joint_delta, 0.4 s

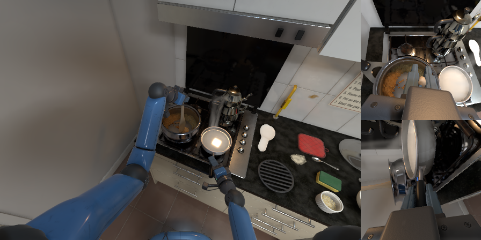R joints -1 -25 108 41 -18 35, 472 -161 151, 91 23 -36, -29 -27 -92, 23. L joints -15 33 90 19 -78 -21, 708 -23 366, 58 -48 -66, -64 -77 0, 14. Torso joints 839. Base. Head 0 50. Camera 108 0 911, 64 0 -77, 0 -100 0

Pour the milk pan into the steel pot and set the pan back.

R499499501501502499478 L497529448500523495487 B500500500 E501500
